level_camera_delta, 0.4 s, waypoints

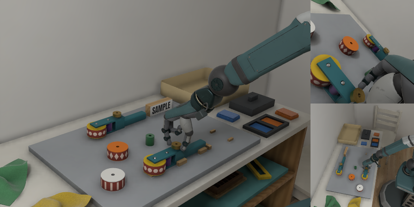R 79 506 903, 1 100 0, -80 0 60, 17, tips 15 24 124, 15 70 126, 6 44 72. Camera 1400, 2 40 92, 100 -4 0

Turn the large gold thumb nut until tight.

R500502500500500500502t500498500i500502499m500500502
